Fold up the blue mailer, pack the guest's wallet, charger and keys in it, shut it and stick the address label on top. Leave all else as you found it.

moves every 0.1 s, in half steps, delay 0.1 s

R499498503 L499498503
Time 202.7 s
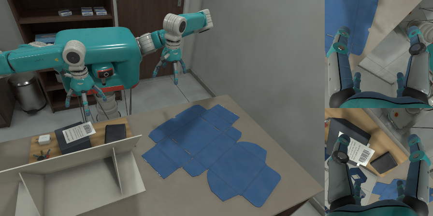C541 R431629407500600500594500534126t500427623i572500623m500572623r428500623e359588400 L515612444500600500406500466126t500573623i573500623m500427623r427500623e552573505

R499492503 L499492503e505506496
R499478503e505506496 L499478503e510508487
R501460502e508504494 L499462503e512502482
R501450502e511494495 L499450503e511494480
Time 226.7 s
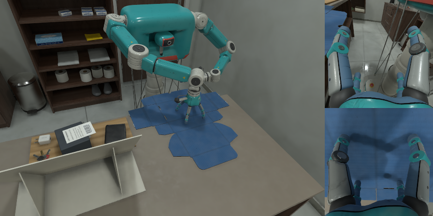C541 R546671443501600497536502593126t500427623i573500623m500572623r428500623e477605466 L542677526403517484477419554126t500573623i573500623m500427623r427500623e625645598

R500518500 L466568476
R498522501 L486546458
R498526501i498500501 L506520443
R498528501i497500501 L517502445500500500500
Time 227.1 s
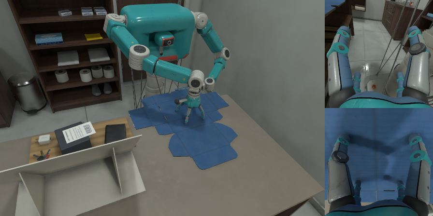C541 R546672443501600498536501593126t500427623i575500622m500574623r427500623e478606467 L537689519403517485477419555126t500573623i573500623m500427623r427500623e617655591

R499530503 L519494457
Ri496500502 L511492476
Rm500498501
Ri495500502
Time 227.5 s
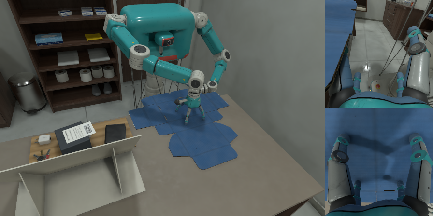C541 R546672443501600499536501593126t500427623i575500622m500574623r427500623e479606467 L539688511403517485477419555126t500573623i573500623m500427623r427500623e615655584

Ri495500502
hold
Ri494500502
Rt500501501i494500503 L503500497
Ri493500503m500497501
Rt500502500 L501500497
Rt500502500i492500503
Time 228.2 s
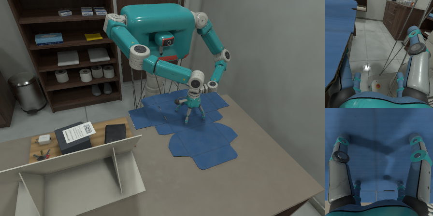C541 R546672443501600499536501593126t500427623i575500622m500574623r427500623e479607467 L540689511403517485477419555126t500573623i573500623m500427623r427500623e615655584

Rm500497502
Rt500502501i491500504 L502498499
Rm500496502 L502488499502500499500
Rm500496502 L500472500504498500500
Ri490500504 L500454500511496500500
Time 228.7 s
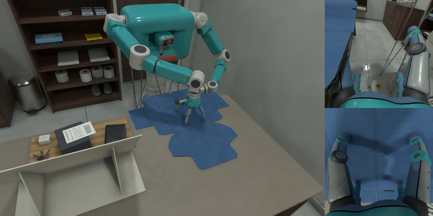C541 R546672443500600499536501593126t500427623i575500622m500574623r427500623e479607467 L540688511403517485477419554126t500573623i573500623m500427623r427500623e616655584

L498440501517494499500
Rt500502501r501500501 L499432494522492499500e538456492
Ri489500504 L503430486524490500500i502500499
L506432478528488499500
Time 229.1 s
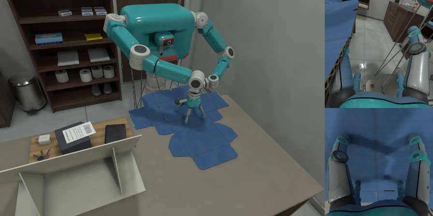C541 R546672443500600499536501593126t500427623i575500623m500573623r427500623e479606467 L540677511404520482474413543126t500573623i570500624m500427623r427500623e622649584

Rm500495502r501500500 L509438470530488498500i504500498
Ri488500504 L511444460533486496500i505500498
L512452453538484497500i506500497
L513460444542480497500i507500497
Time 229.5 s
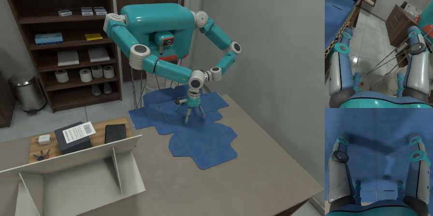C541 R546672443501600499536501593126t500427623i575500623m500573623r427500623e479606468 L541664506406525479471406519126t500573623i569500625m500427623r427500623e629638577

Rt500503501i487500504 L515472439544478496500i508500497
L513488435546476495500i509500496
L512502436547476497500i510500496
Ri486500504m500494502 L508514442545476498500i512500495
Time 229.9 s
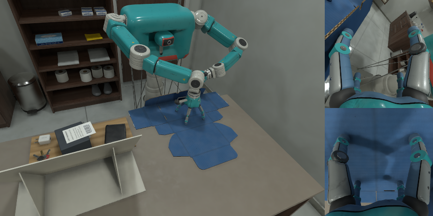C541 R546672443501600499537501593126t500427623i575500622m500574623r427500623e479606468 L543658494410535474469406483126t500573623i568500625m500427623r427500623e632626566

Ri486500505 L505522450542476497500i512500495
Ri485500505 L504526463533480496500i514500494
L503530477522490499500i522500492
Rr502500501 Li530500489
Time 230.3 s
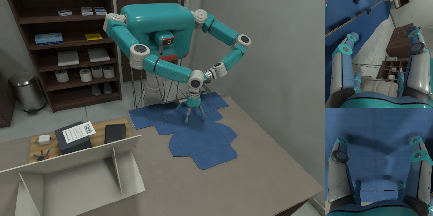C541 R546672443501600499536501593126t500427623i574500622m500573623r427500623e479606468 L543658485415543470473415455126t500573623i556500628m500427623r427500623e631619556

L504526494507500501500i535500486
Ri485500506m500493503 L503520507496508500500i539500484
Ri484500506 L503512523481516502500i542500481
Rt500503502 L504504535468522503500i541500479
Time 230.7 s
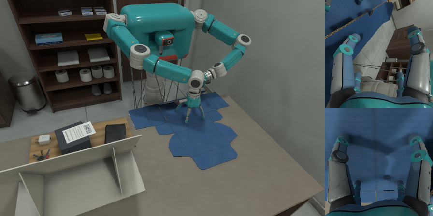C541 R546672443500600499536501593126t500427623i574500622m500573623r427500623e479606468 L543659485415543470472414457126t500573623i557500627m500427623r427500623e631619557

L507498543460524502500i537500478e506536550
Ri484500505 L503502551455524502500i527500481e501538554
L496512556455522502500i513500489e495550559
Ri483500505 L508518558460520502500i502500498e494548566
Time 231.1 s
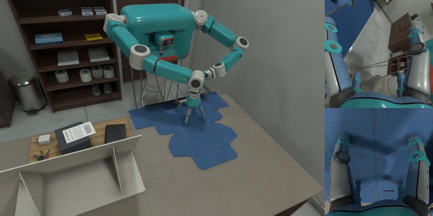C541 R546672443500600499536501593126t500427624i574500623m500573623r427500623e479606468 L543658495409534474468406488126t500573623i594500610m500427623r427500623e632627567

L531520556470516502500i495500504e500532570
Rt500502501m500492503 L558516553484508503500i491500508e508508575
Rt500502500r503500501 L579510553493504503500i488500509e514488579
L591506550i486500509
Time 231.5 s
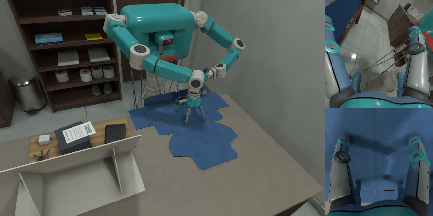C541 R546672443500600499536501593126t500427624i574500623m500573623r427500623e479606468 L549662508406527478470406514126t500573623i592500612m500427623r427500623e633633582

Rt500503500i482500505 L593504549498502501500i486500508
L583504545i489500505
L568502536
L544502522
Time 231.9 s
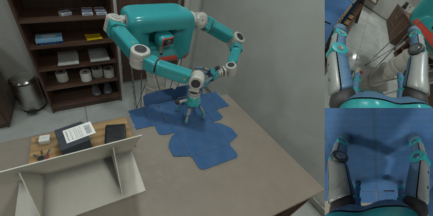C541 R546672443500600499536501593126t500427623i574500623m500573623r427500623e479606468 L568663519406526478470406516126t500573623i576500622m500427623r427500623e635628597

L519502509500500500500
Ri481500505m500491503 L503500501
hold
hold
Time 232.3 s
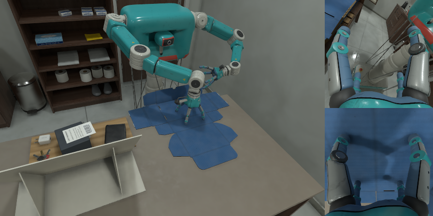C541 R546672443500600499536501593126t500427623i574500623m500573623r427500623e479606468 L573663522406526478470406516126t500573623i573500623m500427623r427500623e636626601

hold
R498520501t500502502i480500506 L510486489498502501500
R494506502497500499500m500491504 L523468477496502500500
R493488505499500498500 L538450462496500500500
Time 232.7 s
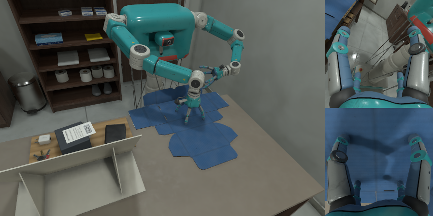C541 R546672443500600499536501593126t500427623i573500623m500573623r427500623e479606467 L574662521406526478471406517126t500573623i573500623m500427623r427500623e636625600

R491472508499500498500 L544442451497498499500
R484472518499500498500t500500499i490500502m500498501r501500500 L542450436506490498500
R480480528500500500500t500499499i509500498m500505498r498500500e467484479 L537464423513482494500
R476490536t500498499i516500496m500507497r498500499 L532474412519476494500e507478447
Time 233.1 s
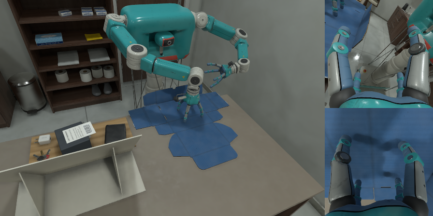C541 R544668445500600500536500593123t500429624i555500628m500566626r430500624e474604465 L583652510407526476469406516126t500573623i573500623m500427623r427500623e638622594

R475494539i515500495 L528478407524472494500
R472498541 L528480407525470492500
R473500538i504500498 L527480406525470493500
R478500534 L523484407525470498500
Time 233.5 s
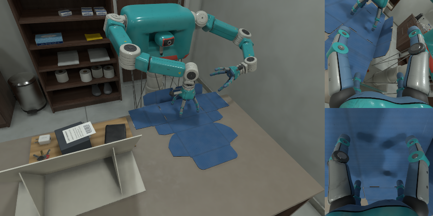C541 R539667453500600500536500593126t500427623i570500624m500572624r428500623e467603461 L590647490414536463464407494126t500573623i573500623m500427623r427500623e639617582

R483504527 L518492411528470505500
R489508516 L510500417532470514500
R496510506 L503506420536470522500
R499512503 L498512420536470528500
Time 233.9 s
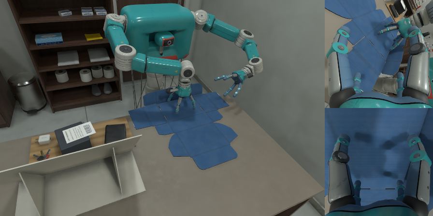C541 R535668458500600500536500593126t500427623i572500623m500572623r428500623e463604459 L594645471421541454472410467126t500573623i573500623m500427623r427500623e637615568

R501512502 L496512421537470530500
R499512503 L496512421536470528500
R499512503 L497510423536470528500
R499512503497500499500 L498514429533472525500
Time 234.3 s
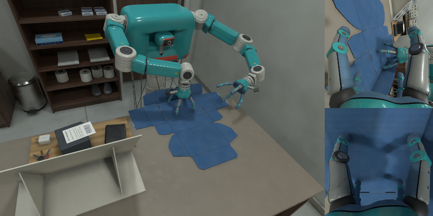C541 R535671458500600500536500593126t500427623i572500623m500572623r428500623e463605460 L594648453424538448501420440126t500573623i573500623m500427623r427500623e630617553

R499510503495500498500 L496518441529474522500
R497508503489500494500 L493526457522482516500
R498506505483500492500t500501500r499500500 L492530471516488511500
R497506503484500494500i499500501 L493526483509492507500
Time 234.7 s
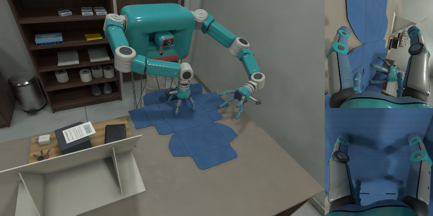C541 R535672458502600496536503593126t500427623i574500622m500573623r428500623e462605459 L593653440427537443525436427126t500573623i573500623m500427623r427500623e622618541

R497508503489500494500 L494518492506494504500
R499510503492500497500
Ri498500501
R498510501 L500498500
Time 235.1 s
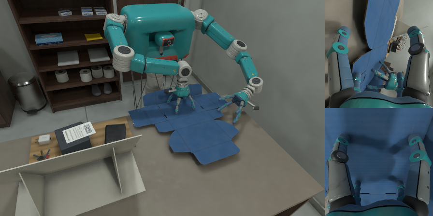C541 R535671459505599488536509593126t500427623i574500623m500573623r427500623e461605459 L592657438428538442530441425126t500573623i573500623m500427623r427500623e619620538

hold
L497498499
Ri497500501m500499500 L489498496
Rm500498501r501500501 L478498490
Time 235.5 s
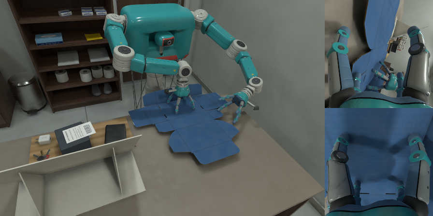C541 R535671459505599488536509593126t500427623i574500623m500573623r427500623e461605459 L592657437428538442530441425126t500573623i573500623m500427623r427500623e619620538

Rt500501501 L465498485
Ri497500502m500498501 L455498480
L449496478
Rt500501500i496500502 L449496478
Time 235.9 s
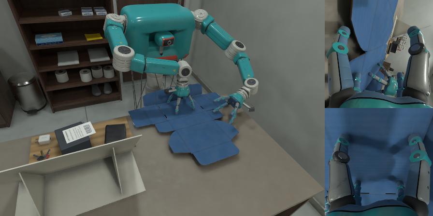C541 R535671459505599489536509593126t500427623i574500623m500573623r427500624e461605459 L584657434428538442530441425126t500573623i573500623m500427623r427500623e616620536

L453494483497502497500
R498512501499500498500t500501500m500498501 L453490488494504496500
R499514498504500500500 L457478501485510491500
R501516497509500505500i494500502r500500499 L463468516478518484500i497500502e517484510
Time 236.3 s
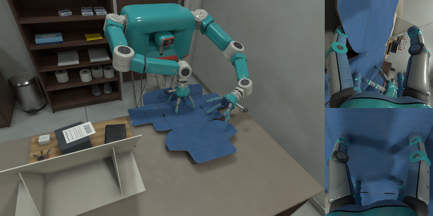C541 R535671459505599490537508593126t500427623i575500622m500573623r427500624e461605459 L574656431427538443527439426126t500573623i575500622m500428623r427500623e612620532

R500518500511498506500i493500502 L479468531471526478500
R500522500513498505500 L483472540465530474500i493500503
R500524500511498504500r501500500 L488480547462532473500i492500504
R498524501i493500503 L495484548464532472500i492500503
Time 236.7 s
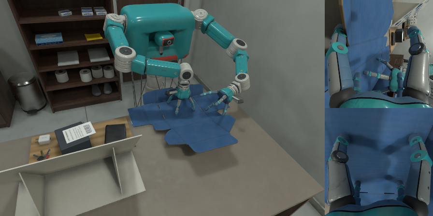C541 R535672458501600499537501593126t500427623i574500622m500573623r427500623e463606460 L569650438424539448501421439126t500573623i576500622m500427623r427500623e617618536

R498526501 L495490548464532472500i491500503
R498526501501498502500i492500503 L495494548462532473500i490500504
R498528501t500502501 L495500548461530471500
Ri492500503r501500501 L495508544461526471500i489500504
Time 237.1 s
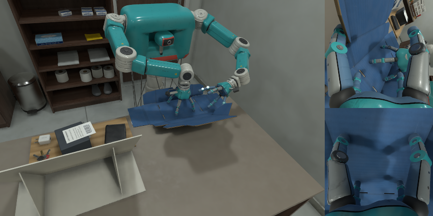C541 R535672458500600500537500593126t500427623i574500623m500573623r427500622e464606460 L569649448422542454472410466126t500573623i577500621m500427623r427500623e623618542

L494514542461526469500i488500505
Rt500503501i492500503 L495516539461524471500i487500505
Rm500498501r502500501 L496518537461522469500i486500505
L497522534461522469500i485500505
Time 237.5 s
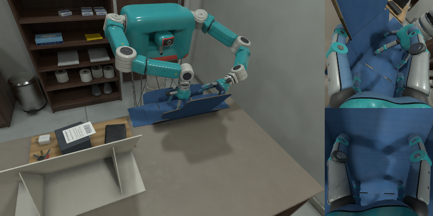C541 R535672458500600500537500593126t500427623i574500623m500573623r427500623e464606460 L568651457424546454449414499126t500573623i577500622m500427623r427500623e628619550

L500526530460522467500i485500505
L502526525462520468500
Rt500503502i491500504 L502522519469516474500i487500504e509504520
L500518515479512481500
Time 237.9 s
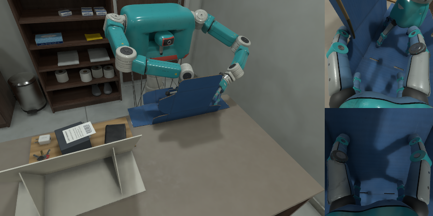C541 R535672458500600500537500593126t500427623i574500623m500573623r427500623e464606460 L569656463429549450432433530126t500573623i573500623m500427623r427500623e631621556

L499512507489508490500
hold
Rt500503501r503500501 Li491500503
hold
L496504500i492500503
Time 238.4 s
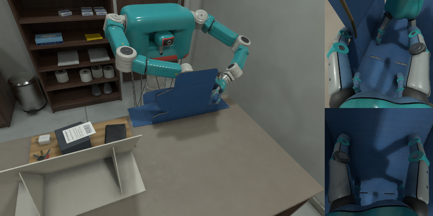C541 R535672458500600500537500593126t500427623i573500623m500573623r427500623e464606460 L569657464430549448430440538126t500573623i570500624m500427623r427500623e632621559

Rt500504501i490500503m500497501 L489506500
Rr503500502 L483510501504500500500i493500503
L477516501505502502500
L475520502505502502500
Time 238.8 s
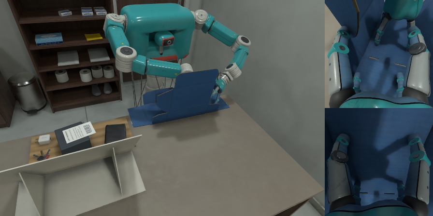C541 R535672458500600500537500593126t500427623i573500623m500573623r427500623e464606460 L568658465430549448430440537126t500573623i573500623m500427623r427500623e632621559

L480524500
L488522498
L494522501i492500502
Ri489500503 L497522499i504500498
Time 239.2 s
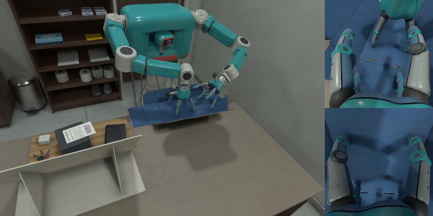C541 R535672458500600500537500593126t500427623i574500623m500573623r427500623e464606460 L565660465430549449430439538126t500573623i565500626m500427623r429500624e631622558

L497522499i508500497r498500499
Rt500505502i489500504r504500501
Lr497500499
Rm500497502 L499524498i502500499
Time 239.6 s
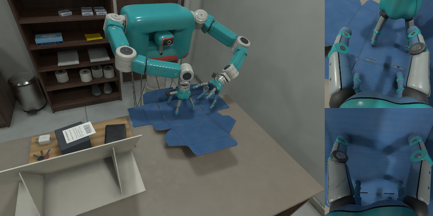C541 R535672458500600500537500593126t500427623i574500623m500573623r427500623e464606460 L565660465430550449430440538126t500573623i572500624m500427623r429500624e631622557

Ri488500504 L499530498r496500499
L497532499
Lr496500498
Ri488500504
Rm500497501 Lr495500497
Rt500505503 Li499500500
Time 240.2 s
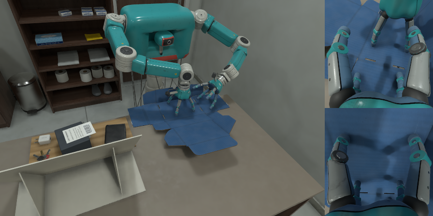C541 R535672458500600500537500593126t500427623i573500623m500573623r427500623e464606460 L565660465430550449429440537126t500573623i573500623m500427623r429500624e631622557

Li495500501
Li494500501
Rt500506502i488500504 Li494500501
Li494500501
Li494500501
Li494500500
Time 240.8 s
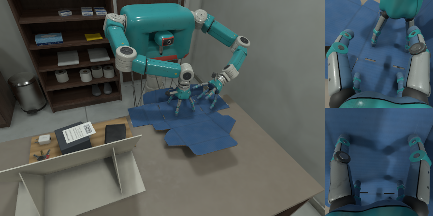C541 R535672458500600499537500593126t500427624i573500623m500573623r427500623e464606460 L565660465430550449429440537126t500573623i565500624m500427623r429500623e631622557

Li495500500
Rt500506502
Ri487500505r504500502
Rt500506501
hold
Ri487500504
Li495500499
L502526499i498500500r498500499
L508516499i502500500r499500500
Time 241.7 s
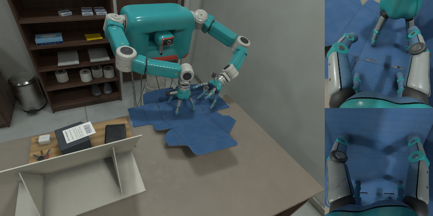C541 R535672458500600500537500593126t500427623i573500623m500573623r427500623e464606460 L565660465430550449429440537126t500573623i557500625m500427623r429500623e631622557

Rm500496501 L524504500i505500501r498500500
L542488501m500498499
Rt500506503 L558478499505498507500i502500500
Ri487500504r505500501 L563476495510496509500i508500500
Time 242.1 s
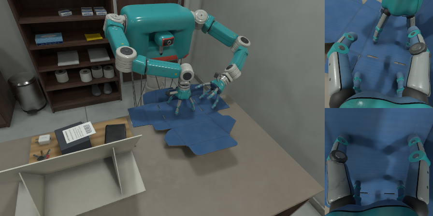C541 R535672458500600500537500593126t500427623i573500623m500573623r427500623e464606460 L569659465430550450430439537126t500573623i560500625m500428623r428500623e632622559

L556476489522492515500i511500499
L541476480532488523500
L531476476538486527500i505500498m500501500
Rr505500502 L528476475538484527500i502500499
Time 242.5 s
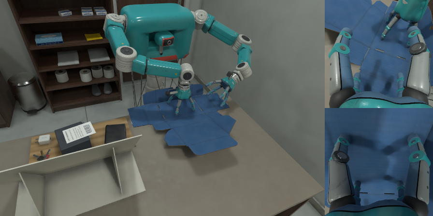C541 R535672458500600499537501593126t500428623i573500623m500573623r427500623e464606460 L580653464427549453436427524126t500573623i570500624m500427623r427500623e632619559

Rt500505502 L528474475538484527500
L528476475538486527500
Rm500496502 L526476476538486527500
L526478476538484527500
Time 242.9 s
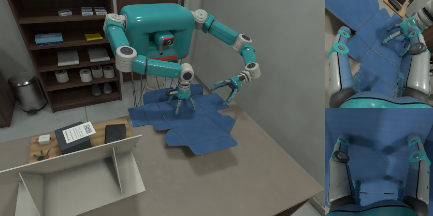C541 R535672458500600499537501593126t500428623i573500623m500573623r427500623e464606460 L586648459422546458451413495126t500573623i572500623m500428623r427500623e630617553

L520488472538480527500
Rm500496502 L514500466534476524500
L508510462532472523500
Rr505500502 L504518459530468524500
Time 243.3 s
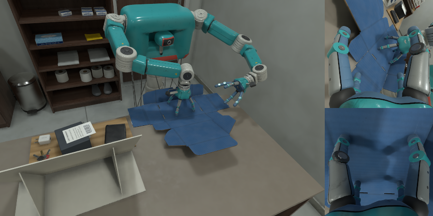C541 R535672458500600499537501593126t500428623i573500623m500573623r427500623e464606460 L590645453419541458472410465126t500573623i572500623m500428623r427500623e627615547

Rt500505501i487500503r505500503 L500520459529468522500
L500520459529468522500
L500520459529468522500
Ri487500504 L500522459531468521500
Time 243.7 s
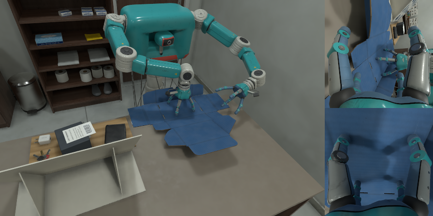C541 R535672458500600500537500593126t500428623i573500623m500573623r427500623e464606460 L590648444423538449498418442126t500573623i572500623m500428623r427500623e624617543

L496522460528470520500
L488524462524476520500
Rr505500502 L486524467520482515500
Rt500504502i487500505m500495502 L486518473513488510500
